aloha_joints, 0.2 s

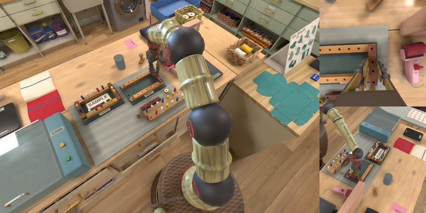R joints -4 38 20 65 0 56 -19, 755 45 74, 0 0 -100, 39 -92 0, 25. Torso joints 243. Camera 47 177 838, 49 -11 -86, -22 -97 0
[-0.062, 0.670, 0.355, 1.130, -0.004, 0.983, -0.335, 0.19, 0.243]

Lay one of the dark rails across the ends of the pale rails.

[-0.062, 0.672, 0.357, 1.131, -0.003, 0.978, -0.335, 0.12, 0.243]
